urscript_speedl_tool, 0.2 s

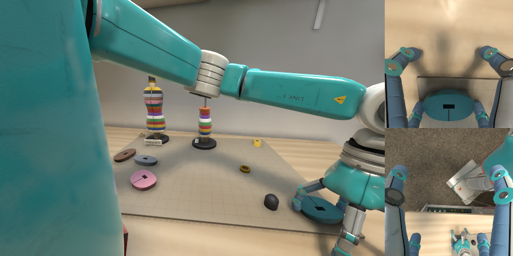R 319 -176 -143, -12 94 -33, -63 19 75, 126, tips 0 -73 123, 72 0 123, 0 72 123, -72 0 123. L 262 240 161, -1 100 -3, -75 -3 -66, 106, tips 0 58 124, 56 0 124, 0 -61 123, -61 0 123. Base. Head 56 18. Camera 262, 0 31 95, 100 0 0

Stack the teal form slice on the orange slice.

speedl(in_tool([0.000, 0.000, 0.000, 0.00, 0.00, 0.00]), a=5) # right
rq_move(0) # right
set_thumb([0.000, 0.000, 0.000]) # right
set_index([0.000, 0.000, 0.000]) # right
set_middle([0.000, 0.000, 0.000]) # right
set_ring([0.000, 0.000, 0.000]) # right
speedl(in_tool([0.000, 0.000, 0.000, 0.00, 0.00, 0.00]), a=5) # left
rq_move(116) # left
set_thumb([0.000, -0.065, 0.001]) # left
set_index([-0.097, 0.000, -0.008]) # left
set_middle([0.000, 0.094, -0.005]) # left
set_ring([0.093, 0.000, -0.005]) # left
set_base([0.000, 0.000, 0.00])
set_head([0.00, 0.00])
